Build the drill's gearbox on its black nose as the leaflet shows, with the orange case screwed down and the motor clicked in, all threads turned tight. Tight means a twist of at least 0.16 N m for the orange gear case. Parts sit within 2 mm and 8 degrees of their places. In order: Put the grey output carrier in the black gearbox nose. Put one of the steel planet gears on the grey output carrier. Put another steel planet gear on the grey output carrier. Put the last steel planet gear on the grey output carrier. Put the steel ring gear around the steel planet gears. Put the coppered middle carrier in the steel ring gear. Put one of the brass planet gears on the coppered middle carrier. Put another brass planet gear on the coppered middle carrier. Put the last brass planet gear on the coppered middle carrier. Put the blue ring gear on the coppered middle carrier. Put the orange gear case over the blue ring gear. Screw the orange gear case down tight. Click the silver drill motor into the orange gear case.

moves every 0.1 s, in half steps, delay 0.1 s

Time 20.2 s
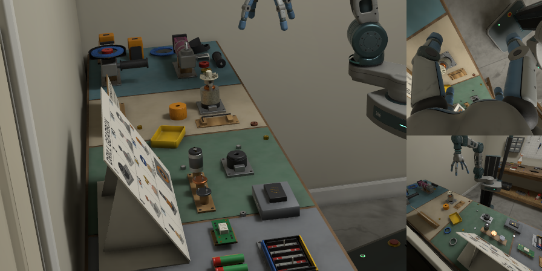C524 R541641776500600500549500413160t500407658i593500658m500593658r407500658e611593774

hold
B500500503
B500500511
B500500522
B500500533
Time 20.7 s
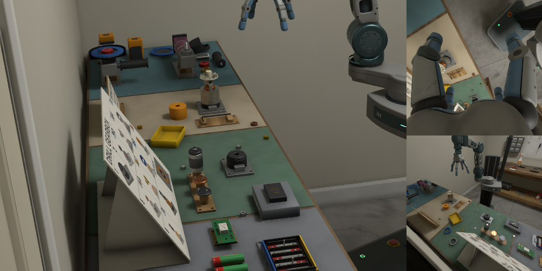C524 R540641774500600500550500414160t500407658i593500658m500593658r407500658e611593774

R499500497 B500500543
B500500551
R501500498 B500500559
R501500498 B500500565
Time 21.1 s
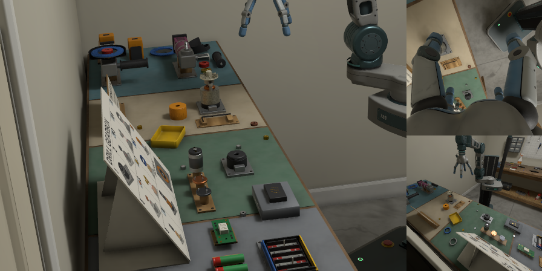C524 R538641756500600500562500421160t500407658i593500658m500593658r407500658e608593767

B500500571
B500500575
B500500578
B500500579
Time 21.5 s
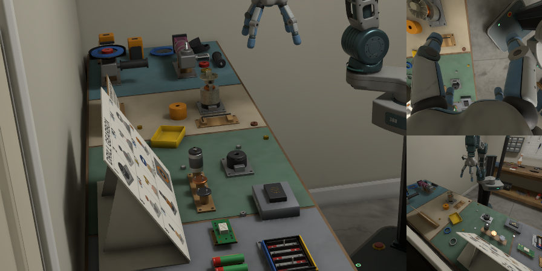C524 R540641729500600500577500437160t500407658i593500658m500593658r407500658e606593755

B500500579
B500500577
B500500573
B500500568
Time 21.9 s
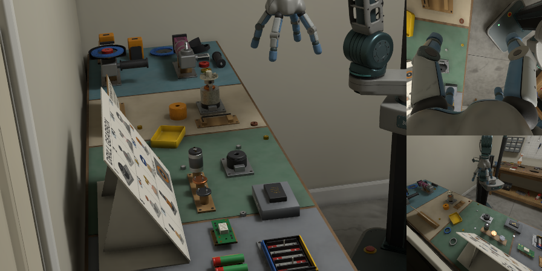C524 R549641701500600500590500457160t500407658i593500658m500593658r407500658e607593742

B500500563
B500500556
B500500547
B500500537
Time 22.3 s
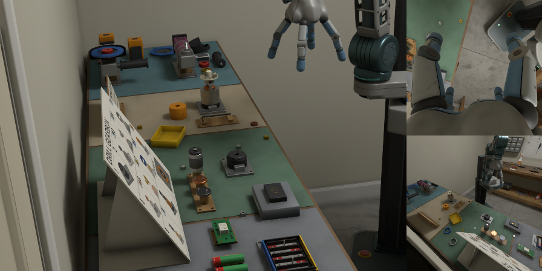C524 R561641681500600500597500474160t500407658i593500658m500593658r407500658e610593731

R499500502 B500500527
B500500517
R499500502
B504500495
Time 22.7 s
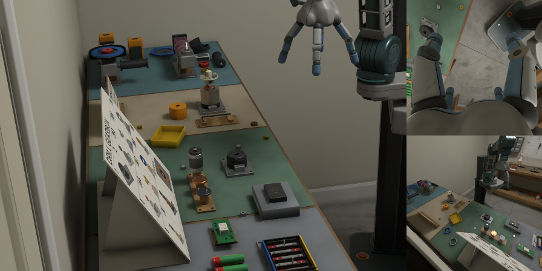C524 R566641674500600500598500481160t500407658i593500658m500593658r407500658e612593727

B510500484
R499500497 B518500473
R498500499 B525499463
B531499453
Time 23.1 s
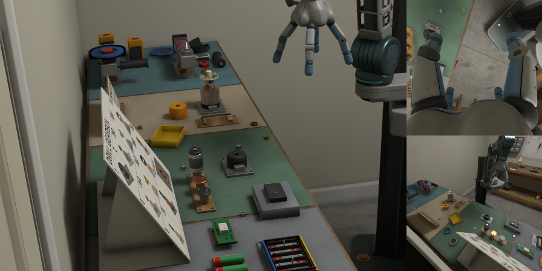C524 R561641674500600500597500476160t500407658i593500658m500593658r407500658e611593725

B537498446
B542498440
R498500499 B546497433
B550497428
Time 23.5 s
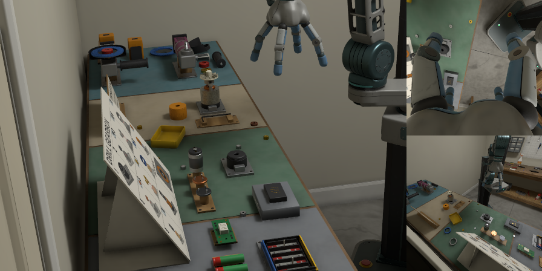C524 R547641676500600500592500462160t500407658i593500658m500593658r407500658e603593718

B553496425
B554496423
B554496422
B554496424
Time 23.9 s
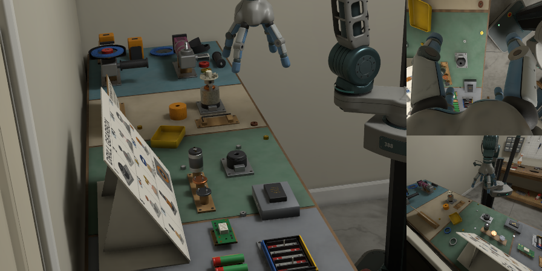C524 R523641684500600500579500439160t500407658i593500658m500593658r407500658e590593711

B553496425
B550496429
B547497434
B543497441
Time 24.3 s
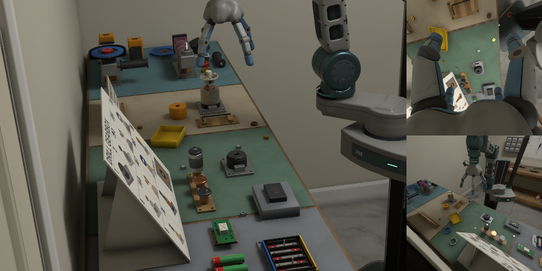C524 R504641696500600500563500423160t500407658i593500658m500593658r407500658e575593707

B538497447
B532498455
R502500501 B525498466
B519499475
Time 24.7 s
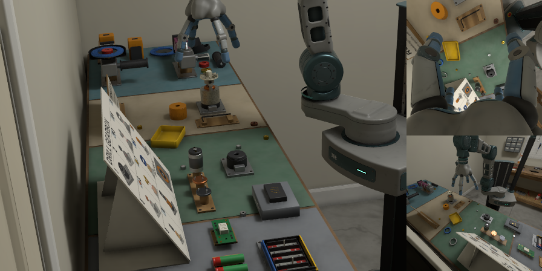C524 R493641706500600500551500414160t500407658i593500658m500593658r407500658e564593706

B512499484
R501500498
hold
hold
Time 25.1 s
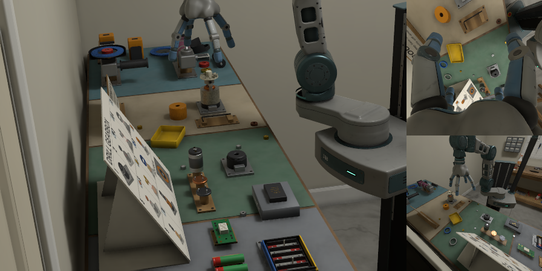C524 R490641708500600500547500412160t500407658i593500658m500593658r407500658e560593705

hold
hold
hold
hold
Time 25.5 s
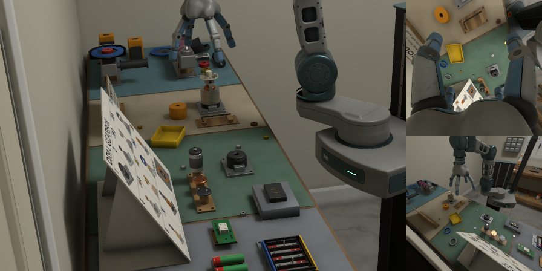C524 R490641708500600500547500412160t500407658i593500658m500593658r407500658e560593705

hold
hold
R499504478500506500500t500506500i494500500m500494500r506500500 B500500500
R499510457500514500500t500512500i488500500m500488500r512500500
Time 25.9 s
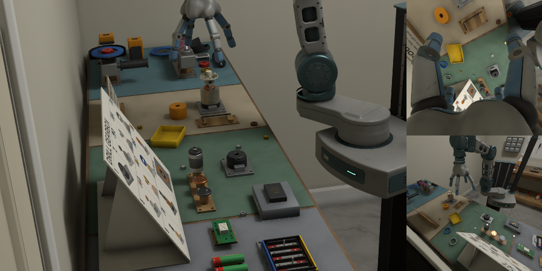C524 R490641708500600500547500412160t500407658i593500658m500593658r407500658e560593706

R497516431500522500500t500512500
R497518414500526500500t500511499i489500499m500489499r511500499
R497522403500530500500t500511500i489500500m500489500r511500500
R495524396500534500500t500511500i489500500m500489500r511500500
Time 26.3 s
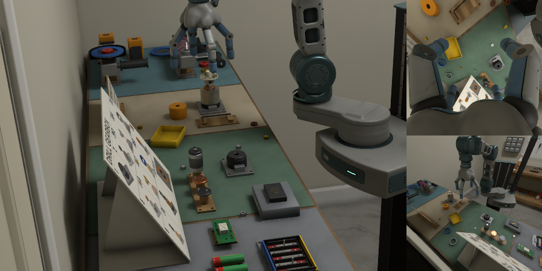C524 R490644693500600500531500405139t500422657i579500658m500579658r421500658e561593702

R497524392500534500500t500512500i488500500m500488500r512500500
R497522390500534500500t500512500i489500500m500489500r511500500
R497522392500534500500t500512500i489500500m500489500r511500500
R497522392500534500500t500512500i489500500m500489500r511500500
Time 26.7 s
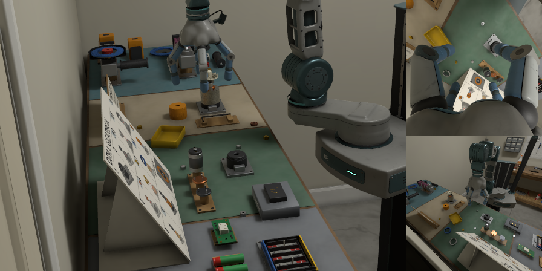C524 R490650670500600500506500400111t500437658i566500658m500566658r434500658e558593694

R497522392500534500500t500512500i489500500m500489500r511500500
R498522393498534499500t500512500i489500500m500489500r511500500
R496522394497534501500t500512500i488500500m500488500r512500500
R496524394497534501500t500512500i488500500m500488500r512500500
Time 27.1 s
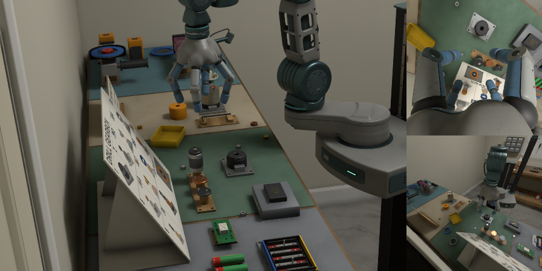C524 R489654649500600501483501401087t500449658i555500658m500555658r445500658e552593684

R494524394500534500500t500505500i488500500m500488500r512500500
R496526394500532500500t500506500i489500500m500489500r511500500
R496528399497532501500t500506498i492500498m500492498r508500498
R497528408497530501500t500503500i496500500m500496500r504500500
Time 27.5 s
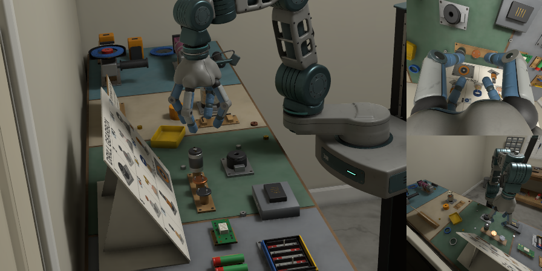C524 R489661624500600501457501410061t500461658i540500658m500540658r460500658e545594671

R498530423500526500500t500506498i490500497m500490497r510500497
R496534441500520500500t500499500i501500500m500501500r499500500
R499534468497510501500t500499501i501500501m500501501r499500501
R499530491
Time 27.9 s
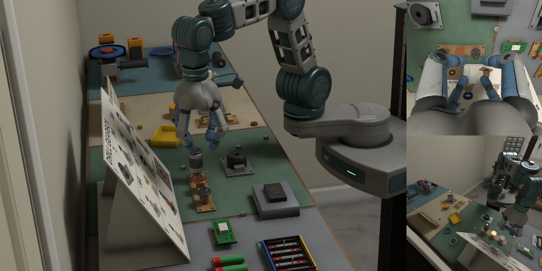C524 R488668609500600501442501419051t500465656i535500656m500535656r465500656e540597659

R501518503i501500501m500501501r499500501
R500508500500500500500
R500504500
hold
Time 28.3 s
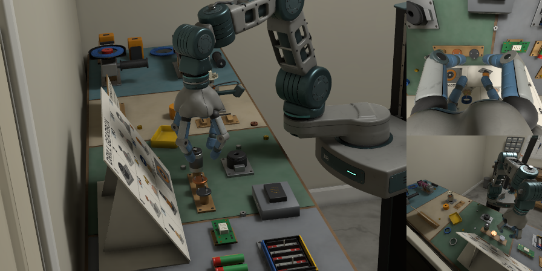C524 R488671608500600500441500419056t500463658i538500658m500538658r462500658e540597658

hold
hold
hold
R500520500
R500540500e490506503
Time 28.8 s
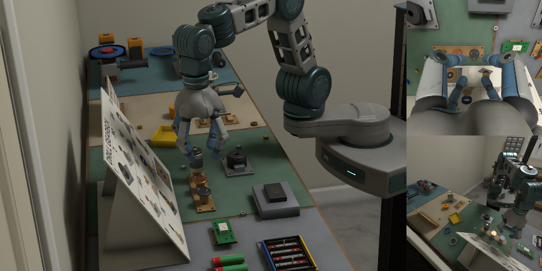C524 R488671608500600500441500419056t500463658i537500658m500538658r463500658e540597658

R500560500
R499570502
R500572500
R500570500
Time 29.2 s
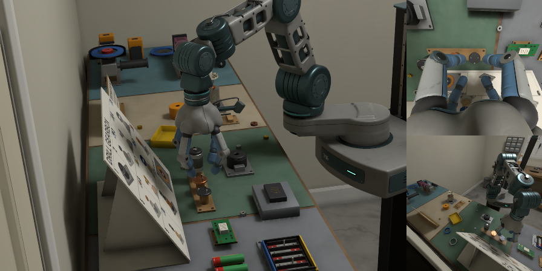C524 R488683608500600500441500419055t500463658i537500658m500537658r463500658e537599658

R500558500
R500546500
R500530500
R500518500
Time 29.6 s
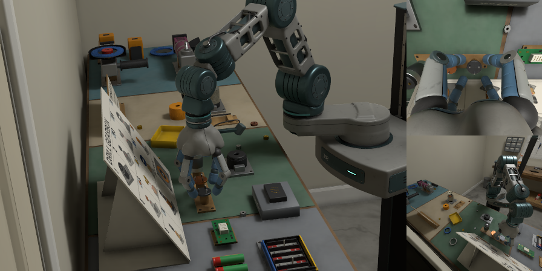C524 R488695608500600500441500419055t500463658i537500658m500537658r463500658e534601655

R500510500
hold
hold
hold
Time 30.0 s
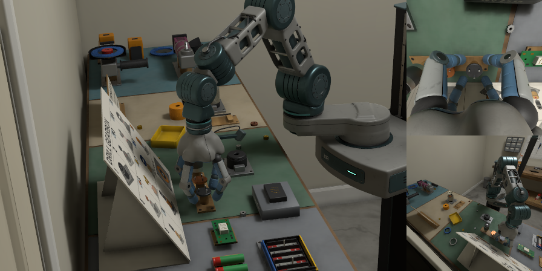C524 R488699608500600500441500419055t500463658i537500658m500537658r463500658e533601654

Rt500506500i494500500m500494500r506500500
hold
Rt500506500
Rt500506500i494500500m500494500r506500500
Rt500506500i494500500m500494500r506500500
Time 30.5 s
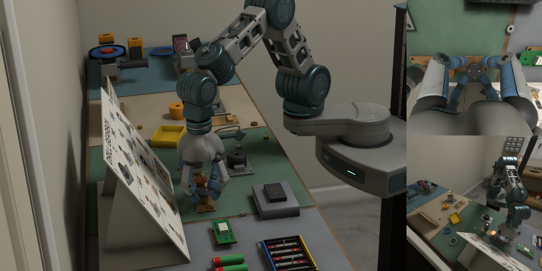C524 R488699608500600500441500419044t500469658i532500658m500532658r468500658e533601654

Rt500506500i494500500m500494500r506500500
Rt500506500i494500500m500494500r506500500
Rt500501500i499500500m500499500r506500500
Rt500504498i495500498m500495498r504500498
Rt500507497i491500496m500490496r509500496
Rt500509496i487500494m500487494r511500494
Ri488500495
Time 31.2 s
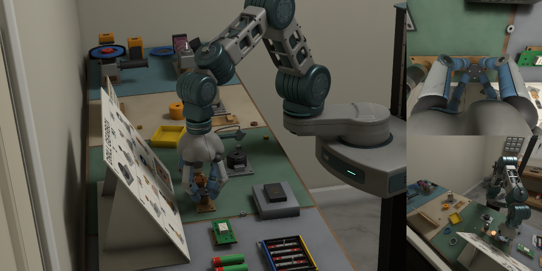C524 R488698608500600500441500419034t500474658i527500658m500527658r474500658e533601654

R500490500
R500472500
R509454505
R524440517
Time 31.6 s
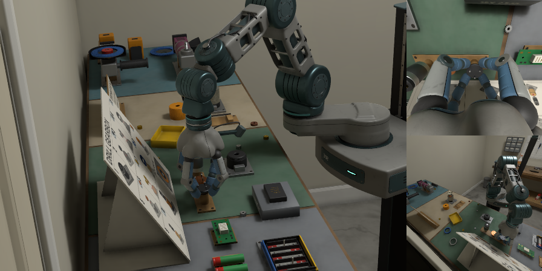C524 R488695608500600500441500419032t500475658i526500658m500527658r475500657e534601655

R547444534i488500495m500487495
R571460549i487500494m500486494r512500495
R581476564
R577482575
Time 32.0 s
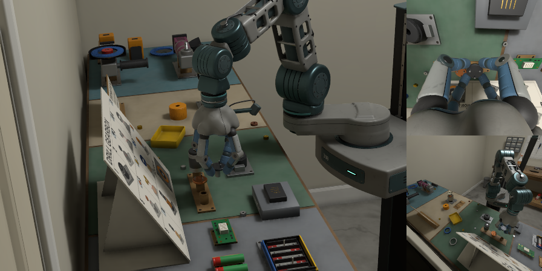C524 R500685617499600500442499419032t500475658i526500657m500527658r475500657e544595665

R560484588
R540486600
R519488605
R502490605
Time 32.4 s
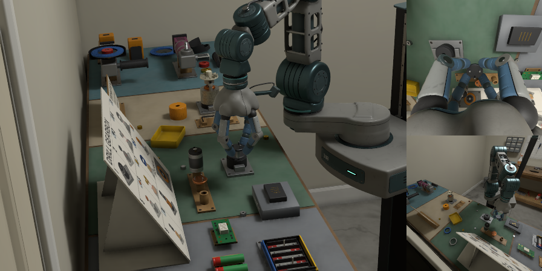C524 R510682633499600499441499419032t500475658i526500657m500527658r475500657e557593683

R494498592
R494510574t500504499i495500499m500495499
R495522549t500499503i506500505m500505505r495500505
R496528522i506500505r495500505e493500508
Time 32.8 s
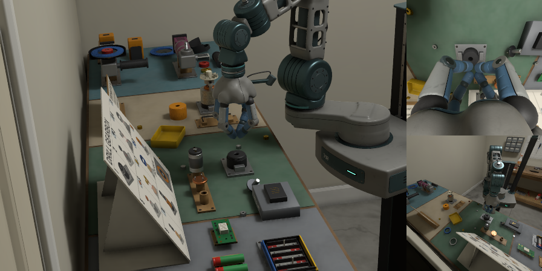C524 R510682654500600499441499419010t500484654i514500652m500513652r486500652e564593694

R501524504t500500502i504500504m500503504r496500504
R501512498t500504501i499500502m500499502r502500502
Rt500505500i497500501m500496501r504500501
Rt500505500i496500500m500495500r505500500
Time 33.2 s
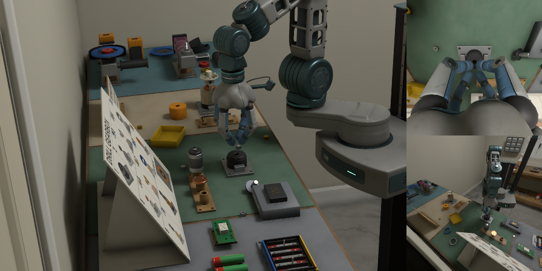C524 R510686655500600500441500419015t500483657i519500657m500518657r482500657e563593695

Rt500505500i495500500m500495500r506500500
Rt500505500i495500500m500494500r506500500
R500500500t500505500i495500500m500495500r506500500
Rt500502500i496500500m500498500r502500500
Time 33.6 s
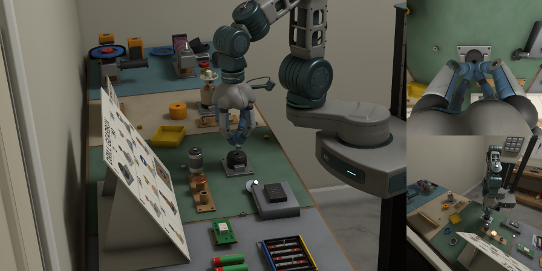C524 R510686655500600500441500419003t500489658i514500658m500512658r487500659e563593695

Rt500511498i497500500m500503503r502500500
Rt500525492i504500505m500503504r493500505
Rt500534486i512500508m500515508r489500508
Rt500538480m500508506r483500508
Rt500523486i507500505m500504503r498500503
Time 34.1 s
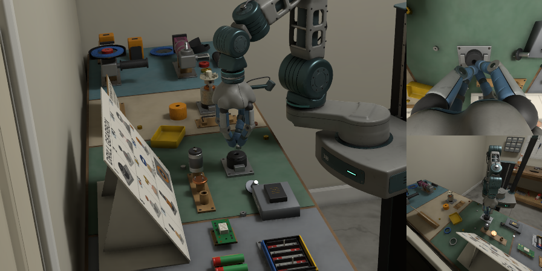C524 R510686655500600500441500419000t500506656i518500663m500519664r481500664e563593695

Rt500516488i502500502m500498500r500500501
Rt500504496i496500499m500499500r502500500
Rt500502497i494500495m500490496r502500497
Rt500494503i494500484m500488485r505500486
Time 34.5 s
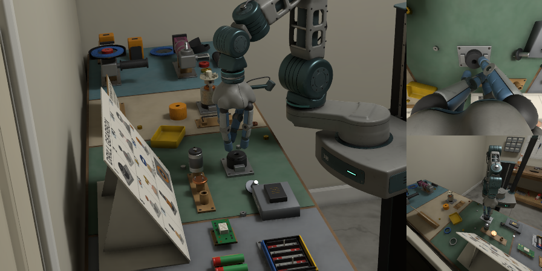C524 R510686655500600500441500419000t500521648i524500667m500532668r476500668e563593695

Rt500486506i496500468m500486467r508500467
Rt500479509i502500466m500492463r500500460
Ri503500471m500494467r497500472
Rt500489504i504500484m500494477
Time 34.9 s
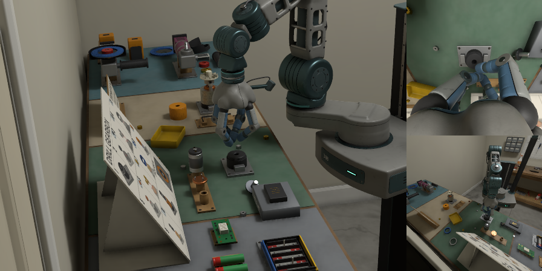C524 R510686655500600500441500419000t500512651i517500642m500527649r484500642e563593695

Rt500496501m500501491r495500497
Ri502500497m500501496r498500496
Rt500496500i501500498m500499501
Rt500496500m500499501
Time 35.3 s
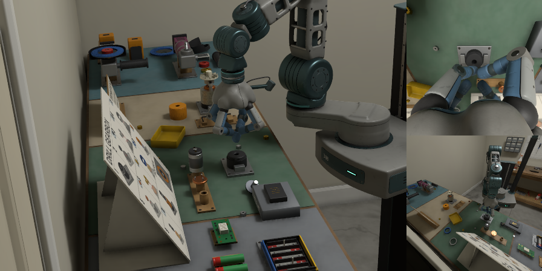C524 R510686655500600500441500419003t500499656i520500626m500522627r478500628e563593695

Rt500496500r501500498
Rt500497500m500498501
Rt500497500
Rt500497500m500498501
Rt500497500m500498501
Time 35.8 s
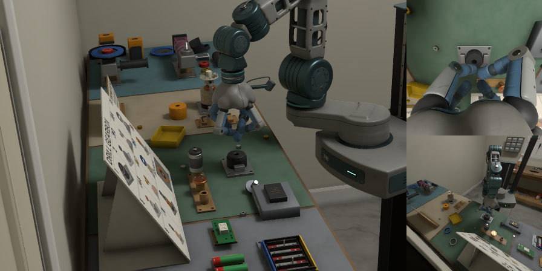C524 R510686655500600500441500419007t500494656i521500625m500520628r479500624e563593695

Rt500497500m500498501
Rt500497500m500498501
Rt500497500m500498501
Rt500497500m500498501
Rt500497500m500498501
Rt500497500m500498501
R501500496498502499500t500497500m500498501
